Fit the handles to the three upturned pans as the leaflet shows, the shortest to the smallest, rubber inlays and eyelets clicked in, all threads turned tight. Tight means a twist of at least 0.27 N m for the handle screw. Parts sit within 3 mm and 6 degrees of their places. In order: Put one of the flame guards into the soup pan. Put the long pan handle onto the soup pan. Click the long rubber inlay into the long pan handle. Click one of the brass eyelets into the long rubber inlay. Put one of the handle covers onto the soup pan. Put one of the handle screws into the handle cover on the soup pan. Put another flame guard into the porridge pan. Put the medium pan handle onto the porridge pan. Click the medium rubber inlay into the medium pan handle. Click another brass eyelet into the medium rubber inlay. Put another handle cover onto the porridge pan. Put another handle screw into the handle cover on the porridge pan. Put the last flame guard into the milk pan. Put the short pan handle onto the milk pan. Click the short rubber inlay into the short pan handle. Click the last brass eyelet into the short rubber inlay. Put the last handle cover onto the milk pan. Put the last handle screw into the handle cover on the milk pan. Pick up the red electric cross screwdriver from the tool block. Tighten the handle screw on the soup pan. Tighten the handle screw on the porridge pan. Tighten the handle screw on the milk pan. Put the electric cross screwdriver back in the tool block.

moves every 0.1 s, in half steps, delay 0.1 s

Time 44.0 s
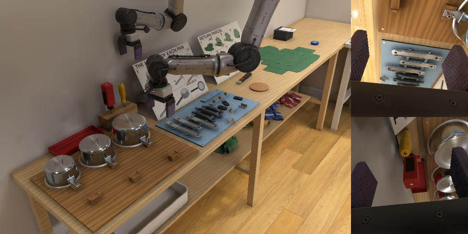C532 R443643627500600500575500434094e495617687 L480664530500600500424500566094e560619549

hold
R506502494e494498505 L508498500500504500500
R515504484e488494511 L522496503501512498500
R530508470e493498502 L549494503503526499500
R544510459 L578490505503540497500
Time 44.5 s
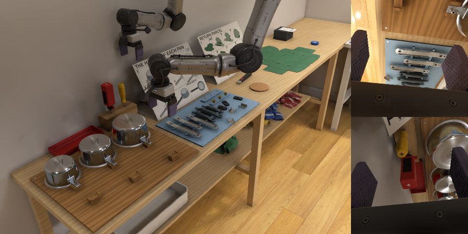C532 R445644625500600500575500434094e494617688 L483663531501600500429500570094e562620548

R553510450 L605488505504554495500
R554510448 L617486509504562495500
R551508449 L622484511502566494500
R552508447 L627482510502566492500
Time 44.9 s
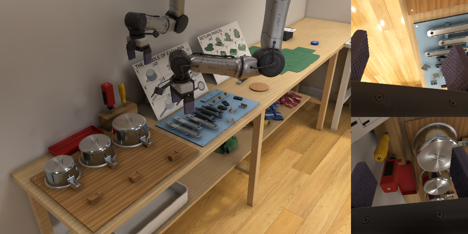C532 R457646614500600500575500434094e498620682 L509660533504600501467500595094e587623541

R552506447 L627482508502566492500
R552504447 L625482508500566492500
R551504449 L627484508500568492500
R551504451 L625484508500568492500
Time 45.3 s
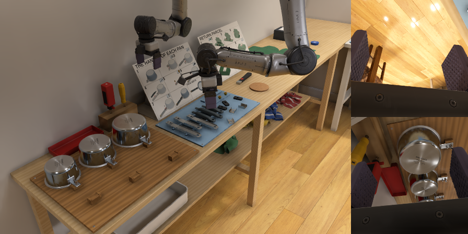C532 R468647602500600500575500434094e502623673 L535656535509600498516501599094e612617531

R542504459 L626482506498566493500
R530502470 L625482508498566493500
R515502484 L623482507498566493500
L622484506498564493500
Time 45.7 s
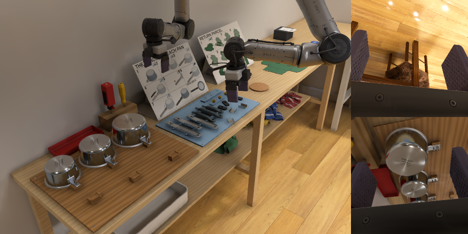C532 R475648596500600500575500434094e505625668 L562652536511599491560501580094e636602521

L609484507497558495500
R500500500 L590486507497548497500
L566490504497536497500
L543494503499524497500
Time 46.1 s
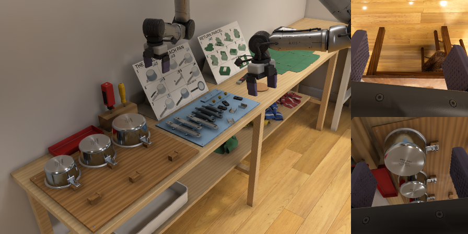C532 R475648596500600500575500434094e505625668 L581649537510598484585500553094e651585516

L521498500500512500500
L508500500
hold
hold
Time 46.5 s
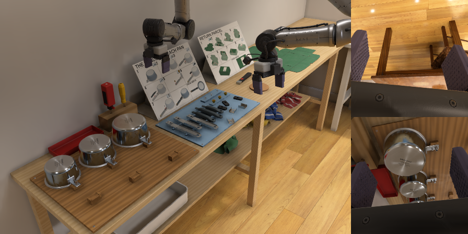C532 R475648596500600500575500434094e505625668 L584649537509598484588500548094e653581515

hold
B500500498
B499500492
B499500483
B498500474
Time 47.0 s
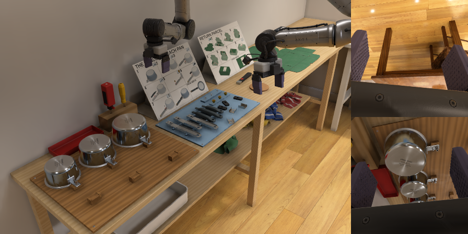C532 R475648596500600500575500434094e506625668 L583649537509598484588500548094e652582514

B497500466
B496500459
L500500500 B496500451
B495499444
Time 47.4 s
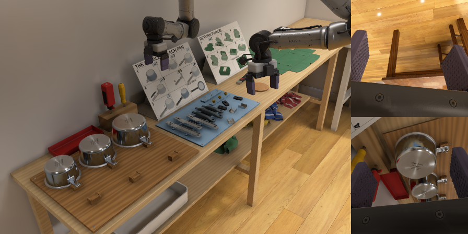C532 R475648606500600500567500426094e515625676 L575649536507598483593500538094e639582504

B494499438
B494499432
R503500499 B494499427
B493498423
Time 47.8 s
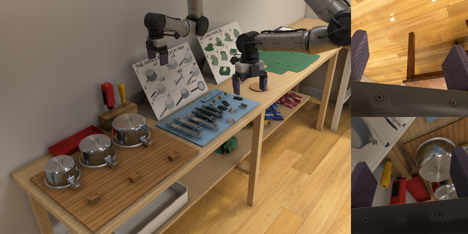C532 R476648624500600500552500415094e529625684 L562649535504598482598500520094e617582491

B492497420
B492497418
B493497416
B493496415
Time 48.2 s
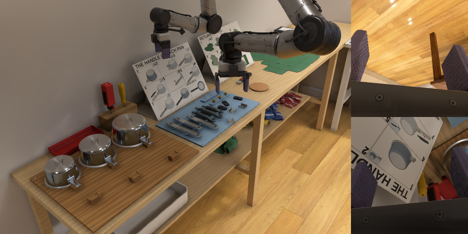C532 R481648643500600500533500406094e543625690 L546649538500598482600500499094e595582485

B493495415
B494495416
B494495418
B494495421
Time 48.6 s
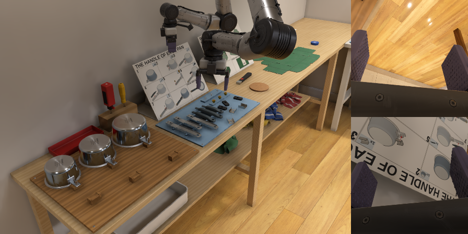C532 R493648666500600500506500400094e568625695 L527649548495598482596500471094e555582483

B495495424
B496495429
B497495434
B497495440
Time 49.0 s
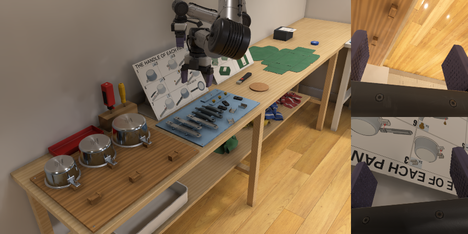C532 R506648682500600500484500401094e585625694 L513649559491598484587500451094e528582490

B497496447
B498497453
B499497461
B499497469
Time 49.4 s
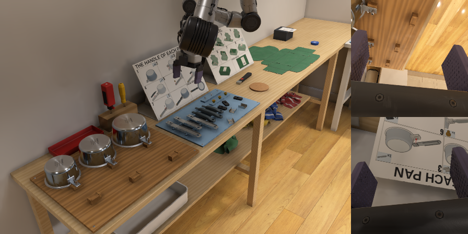C532 R517648692500600500469500405094e596625692 L505649569489598486579500438094e510582498

B499498477
B500499485
hold
hold
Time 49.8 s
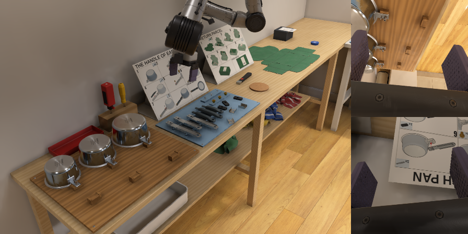C532 R521648695500600500463500407094e599625691 L502649574488598486575500434094e504582501

hold
hold
hold
hold
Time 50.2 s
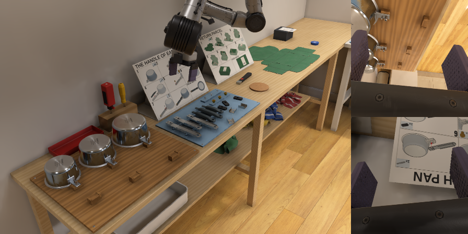C532 R521648695500600500463500407094e599625691 L502649573488598486575500434094e504582501

R512500508500494500500 L513502510500496500460
R526500518499486502500 L532506525503492499460
R553500538501472503500 L560512544503488497460
R573500554501460503500 L578514558503482497500
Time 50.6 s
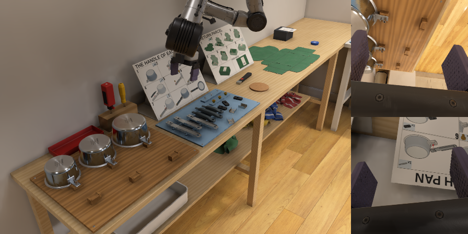C532 R523648697499600500468500405094e602624693 L505650576489598487577500436094e506585503

R592500568501448504500 L592516568506480495460
R600498577500442506500 L593518571505478497468
R603498580500440506500 L594518569505474497500
R602496584500440506500e612372591 L593518571505470497500
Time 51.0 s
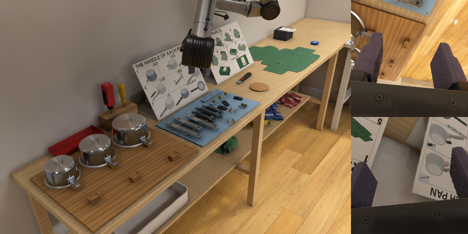C532 R541648710496600500503500400094e624611711 L523653589493599489585500447057e518601513

R602488582498440506500e600356581 L592516568505462497500
R604480576496440505500e588350561 L592516568507452498500
R605472566496440505500e581372508 L594516569507442498500
R609470555499440504500e581408450 L592518568507436498500
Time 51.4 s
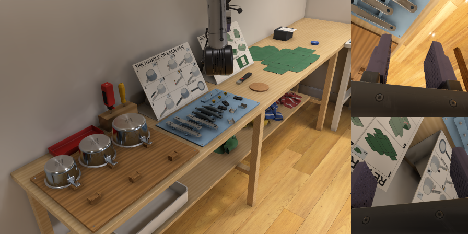C532 R563645727493600496546500411094e646581728 L543656604497600491596500473043e537613526

R610472538499444504500e572458390 L587516563506432500500
R606474524497448503500e552504353 L580514558506430502500
R595478511497454503500e529524352 L578516558506426502500
R587484504497460501500e513522376 L583522563506422502500
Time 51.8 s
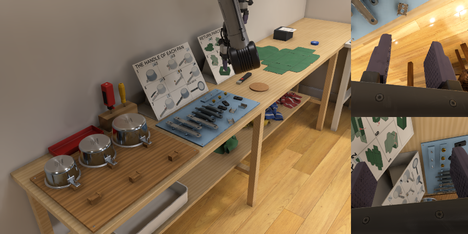C532 R585639737492599491578500437094e661570709 L561660618501600495598500522043e561615538

R567488500498470499500e504516413 L580524560506426502500
R544492499498480499500e500512448 L568526551504438501500
R521496498500488500500e499506475 L544528535503456503500
L525526520501474503500
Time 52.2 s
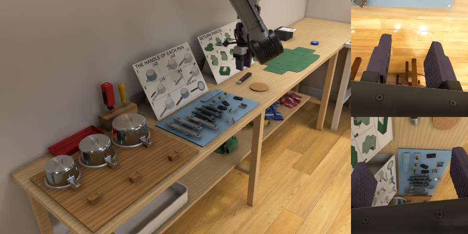C532 R600635737494599487590500456094e662573690 L577665630501600499573500568043e582610549

L512518508502488501500
hold
L500502500
hold
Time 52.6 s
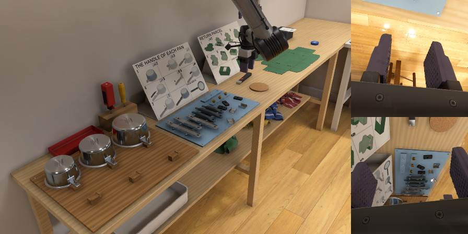C532 R601635737494599488591500458094e662573689 L581669633500600500564500577043e585609552

hold
R500504500 L500504500
R500512500e500514500 L500512500e497514501
R500524500e500526500 L498524499e497528501
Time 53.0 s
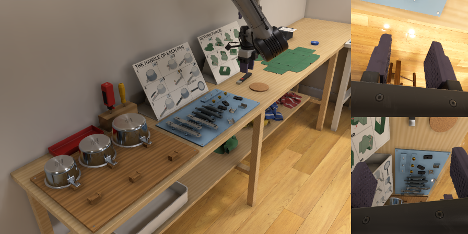C532 R601636737494599488591500458094e662573689 L581670633500600500564500577043e585609552

R500536500e500538500 L498536499e500540500
R500546500e500544500 L500546500e499544502
R500556500e498550499 L500556500e497546503
R500552500e498546499 L500552500e497544501
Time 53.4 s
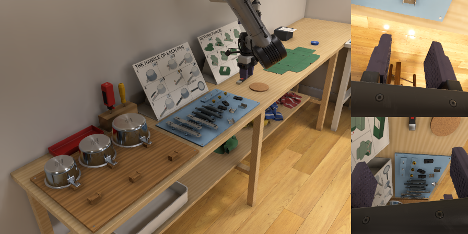C532 R601645737494599488591500458094e662581689 L581678633500600500564500577043e584617552

R500544500e500542500 L500544500e499542502
R500540500e500542500 L502540501e502542501
R500542500e500544500 L500542500e502542501
R500544500e500544500 L500544500e500544500
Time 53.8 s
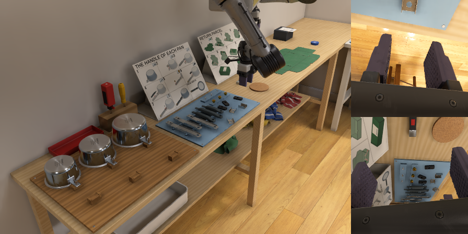C532 R601654737494599488591500458094e662590689 L581688633500600500564500577043e584626552

R500544500e500542500 L500542500e500544500
R500542500e500542500 L500542500e500544500
R500544500e500544500 L501544498e500544500
R500544500e500544500 L501544498e500544500
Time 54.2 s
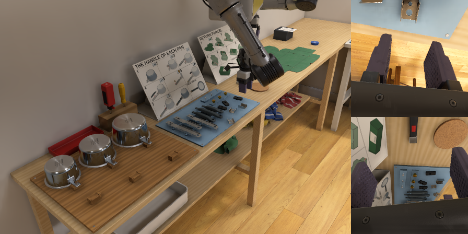C532 R601665737494599488591500458094e662602689 L581699633500600500564500577043e584637552

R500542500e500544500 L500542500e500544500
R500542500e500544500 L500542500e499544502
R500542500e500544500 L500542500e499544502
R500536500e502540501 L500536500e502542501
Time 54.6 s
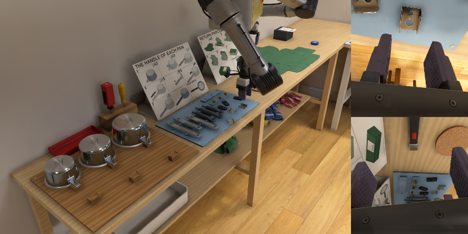C532 R601673737494599488591500458094e662609689 L581707633500600500564500577043e584644552

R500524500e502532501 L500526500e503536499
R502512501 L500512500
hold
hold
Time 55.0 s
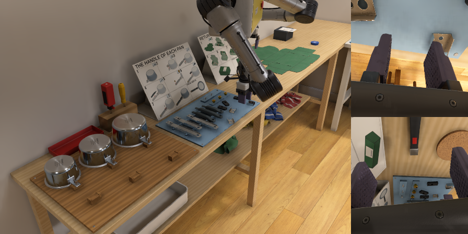C532 R601677737494599488591500458094e662615689 L581711633500600500564500577043e585651552

hold
hold
L512502508500496500500
L526502517500490500500
L544500526500484500500
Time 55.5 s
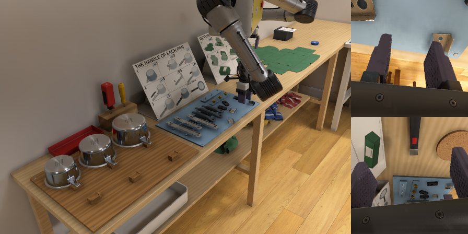C532 R601677737494599488591500458094e662615689 L581711633500600500563500577043e585651552

L554500529500482500500
L547500525498484499500
L529500515500490500500
L512500508
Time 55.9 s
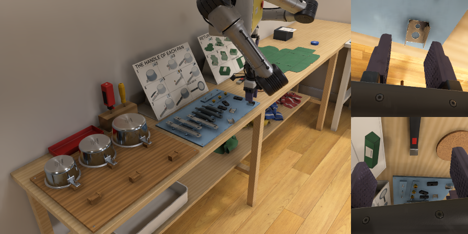C532 R601677737494599488591500458094e662615689 L591711639500600500554500584043e592648559

hold
hold
hold
L494514500
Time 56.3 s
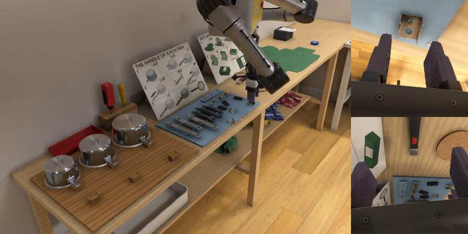C532 R601677737494599488591500458094e662615689 L593711640500600500553500585043e593647560

L491528503500498500500
L492538504
L497536503
R500500500 L498528499
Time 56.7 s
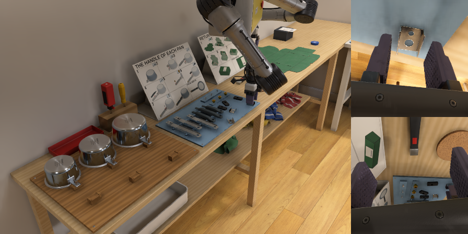C532 R601677737494599488591500458094e662615689 L591718640500600500552500586043e591649561

L498516499
L500508500
hold
hold
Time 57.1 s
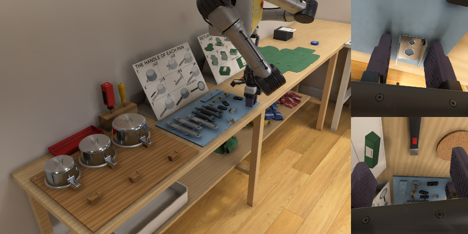C532 R601677737494599488591500458094e662615689 L591720640500600500552500586043e590650562

L500500500500500500460
L500500500500500500460
L500500500500500500460
hold
L500500500500500500461
hold
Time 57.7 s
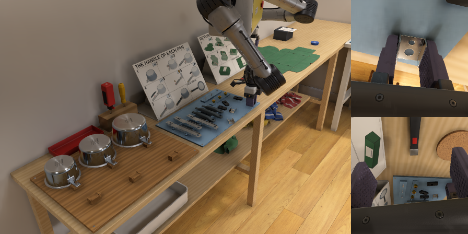C532 R601677737494599488591500458094e662615689 L591720640500600500552500586028e590650562

hold
hold
L500484500
L498468499
L492454493e505494485
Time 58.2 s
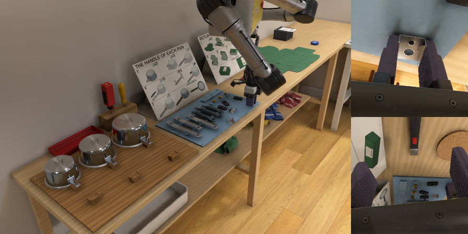C532 R601677737494599488591500458094e662615689 L591719640500600500552500586028e590649562

L476450484498502499500
L449456467
L428466450500502500500
L412476441500504500500
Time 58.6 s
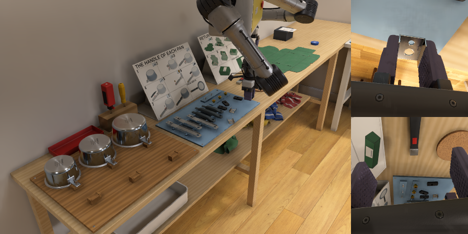C532 R601677737494599488591500458094e662615689 L586709637501600500553500585028e590648556

L408484440
L408488440499504502500e450512445
L410490440e446510445
L408490440499504502500
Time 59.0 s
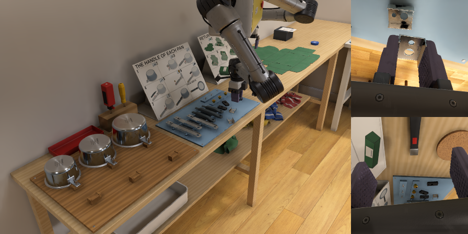C532 R601677737494599488591500458094e662615689 L565705623500600500555500583028e579651541

L410492440
L410492440500504500500
L410490440
L408490440500504500500
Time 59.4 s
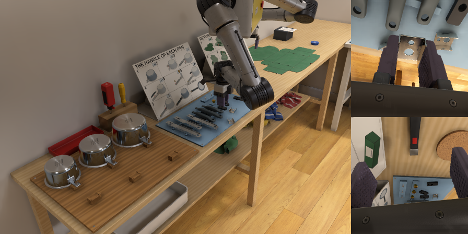C532 R601677737494599487591500458094e662615689 L546703610500600500557500582028e567651530

L408490440
L410490440499504502500
L410490440
L410492440500504500500e428480450
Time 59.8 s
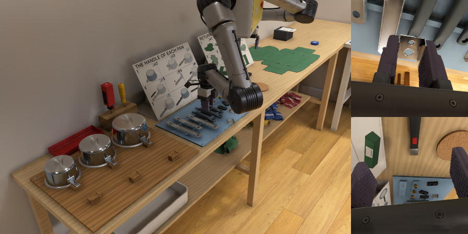C532 R601677737494599487591500458094e662615689 L529701599500600500559500581028e558649522

L408490440e426474450
L408490440500504500500
L410490440
L410490440497504501500
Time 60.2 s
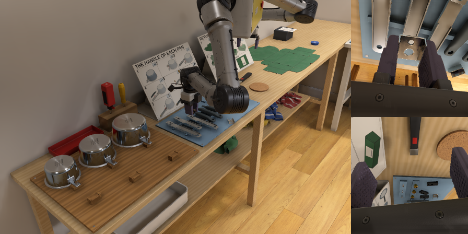C532 R601677737494599487591500458094e662615689 L509699586500600500561499579028e543644512

L410490440
L410490440500502500500
L410490439500504500500
L408492440
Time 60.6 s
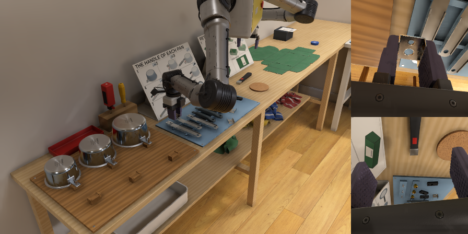C532 R601677737494599488591500458094e662615689 L490697573500600500563500578028e530635504

L410494440500504500500
L415500444
L424504449499502502500
L442512463499502502500
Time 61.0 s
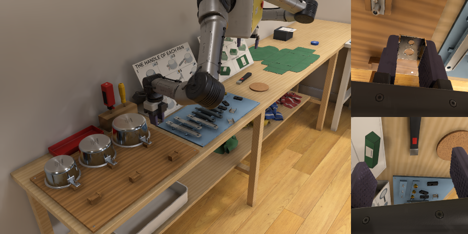C532 R601677737494599487591500458094e662615689 L469696559500600500565500576028e518626499

L462518475
L483520488
L495518496
hold
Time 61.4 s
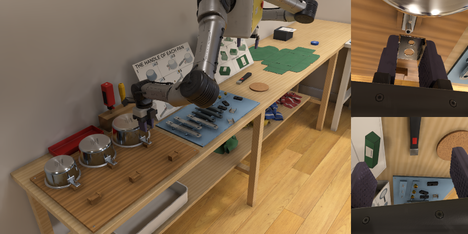C532 R601677737494599488591500458094e662615689 L462699555500600500566500576028e517627500

hold
hold
L501514498
L501530496
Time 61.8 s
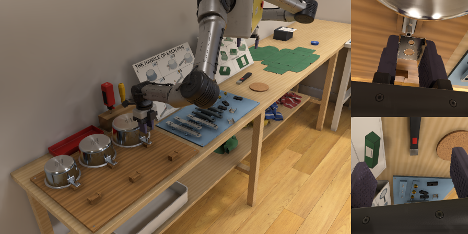C532 R601677737494599488591500458094e662615689 L462700555500600500566501576028e517628500

L503538499
L500536500
L500526500
L500516500
